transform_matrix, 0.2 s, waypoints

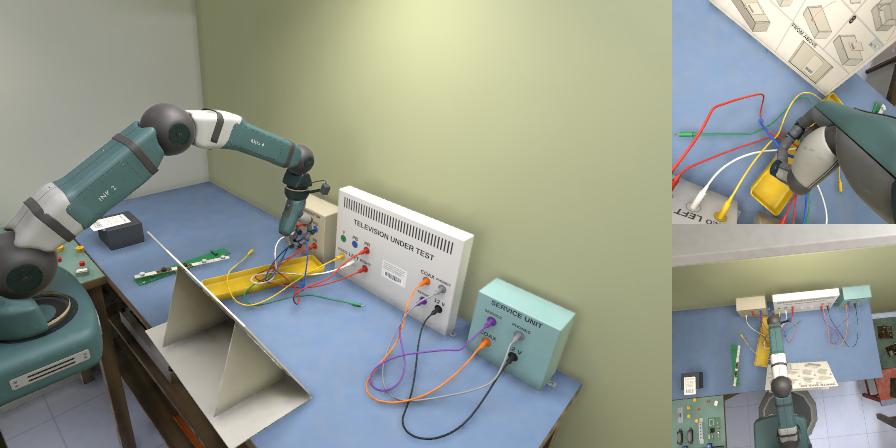R 690 9 158, 52 -9 -85, -84 12 -53, 0, tips 18 38 106, 19 51 108, 7 45 63. Base. Camera 16 -795 720, 63 65 -43, 73 -68 5
matrix: -0.150 -0.840 0.522 0.690 -0.989 0.118 -0.094 0.009 0.018 -0.530 -0.848 0.158; gripper: 0.000; thumb: 0.018 0.038 0.106; index: 0.019 0.051 0.108; middle: 0.007 0.045 0.063
base: 0.000 0.000 0.000

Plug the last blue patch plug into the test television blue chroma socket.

matrix: -0.152 -0.838 0.524 0.692 -0.988 0.120 -0.096 0.002 0.017 -0.532 -0.846 0.149; thumb: 0.018 0.043 0.103; index: 0.020 0.046 0.104
